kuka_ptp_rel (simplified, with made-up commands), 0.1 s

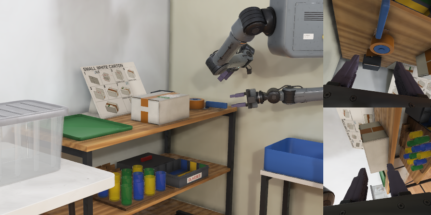R joints -1 13 -56 100 -8 -8 -84, 336 187 106, 45 88 -18, -8 -16 -98, 40. L joints 48 13 -65 83 32 -105 64, 620 122 190, 46 46 -76, -70 71 0, 70. Torso joints 559. Base. Camera -2009 1279 551, 94 -28 -19, -29 -96 1

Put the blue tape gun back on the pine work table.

END
